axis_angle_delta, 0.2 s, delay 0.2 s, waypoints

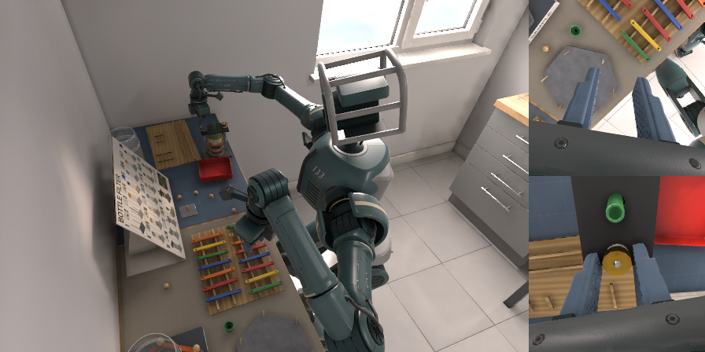R 528 -427 169, 0 0 -100, -46 89 0, 31. L 303 287 340, 13 -11 -98, -65 -76 0, 32. Base. Camera 296 734 979, -2 -72 -69, -100 2 2

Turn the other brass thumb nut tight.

right position: 0.0 0.0 0.2; rotation: 0.00 0.00 1.00 23.5
left position: 0.0 0.0 -0.1; rotation: 0.95 0.26 0.19 0.3
base: 0.0 0.0 -0.1
